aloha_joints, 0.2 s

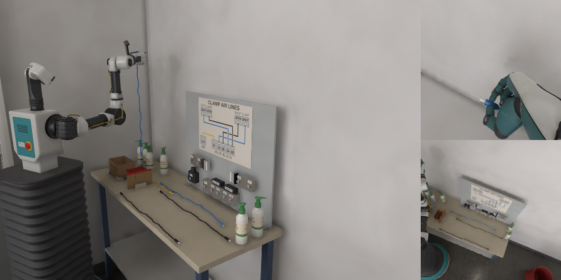R joints 86 0 95 13 -82 96, 592 -167 798, 63 75 18, 77 -64 0, 1, tips 17 35 107, 18 57 109, 6 45 63, -10 43 56, -22 42 51. Torso joints 401. Base. Camera -1090 -1568 809, 85 45 -26, 47 -88 0
[1.502, 0.000, 1.651, 0.220, -1.426, 1.673, 0.01, 0.017, 0.035, 0.107, 0.018, 0.057, 0.109, 0.006, 0.045, 0.063, -0.010, 0.043, 0.056, -0.022, 0.042, 0.051, 0.401, 0.000, 0.000, 0.000]

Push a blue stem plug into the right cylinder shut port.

[1.502, -0.001, 1.651, 0.220, -1.426, 1.673, 0.00, 0.019, 0.042, 0.103, 0.020, 0.051, 0.105, 0.006, 0.044, 0.062, -0.010, 0.043, 0.056, -0.022, 0.042, 0.051, 0.401, 0.000, 0.000, 0.000]
